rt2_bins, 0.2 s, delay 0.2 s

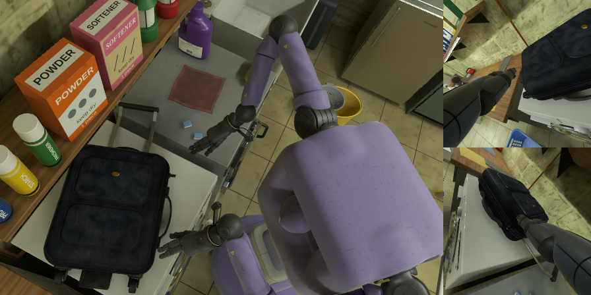R 273 -392 200, 0 0 -100, 100 0 0, 27, tips 53 87 63, 26 130 85, 7 130 85. L 473 -61 275, 0 0 -100, -100 0 0, 26, tips 51 -88 63, 26 -130 85, 7 -130 85. Camera 585 114 1357, -26 -38 -89, -94 33 13

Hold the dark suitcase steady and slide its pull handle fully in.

0 129 128 113 128 129 128 171 129 128 127 128 128 128 128 129 127 128 128 114 128 128 128 175 128 128 128 128 128 128 128 128 128
